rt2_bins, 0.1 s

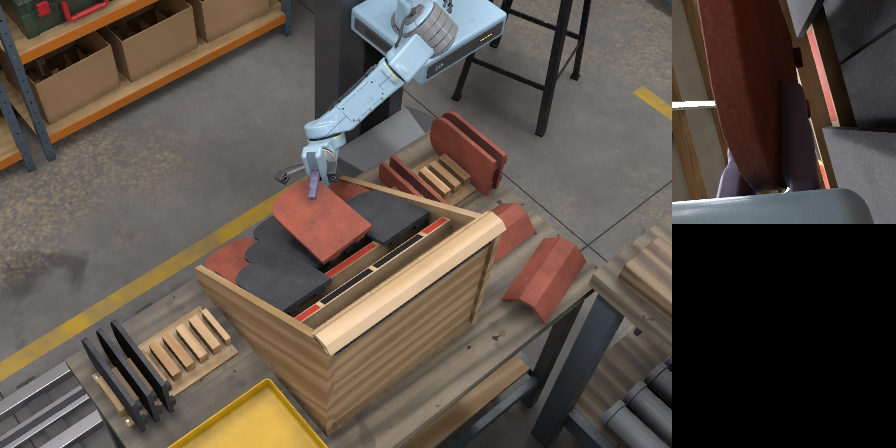R 415 -671 229, 68 -73 3, 16 11 -98, 11. Base. Camera 1312 -1404 1723, -44 39 -81, 65 76 2

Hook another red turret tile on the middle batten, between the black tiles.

0 138 126 125 122 128 128 255 128 128 128
